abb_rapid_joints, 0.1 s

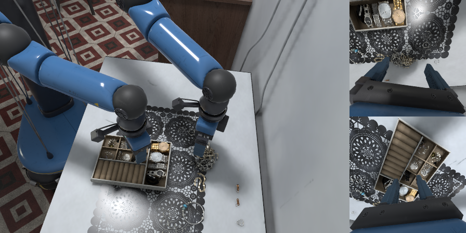R joints -26 45 47 0 -92 -57, 621 49 66, 0 0 -100, -99 13 0, 46. L joints 1 56 30 0 -86 29, 714 224 87, 0 1 -100, -49 87 1, 94. Torso joints 602. Camera 944 -126 745, -42 41 -81, 63 77 6
T_ROB_R: MoveAbsJ [-26.1,45.1,46.8,-0.1,-91.6,-56.6], vmax, fine, tool0;
T_ROB_R: g_MoveTo 46.0;
T_ROB_L: MoveAbsJ [0.6,55.7,29.8,-0.3,-85.6,28.6], vmax, fine, tool0;
T_ROB_L: g_MoveTo 94.0;
Set_torso [602.3];

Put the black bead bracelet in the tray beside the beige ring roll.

T_ROB_R: MoveAbsJ [-26.0,44.7,47.5,-0.1,-92.0,-56.6], vmax, fine, tool0;
T_ROB_R: g_MoveTo 86.0;
T_ROB_L: MoveAbsJ [0.6,55.6,30.0,-0.4,-85.7,28.6], vmax, fine, tool0;
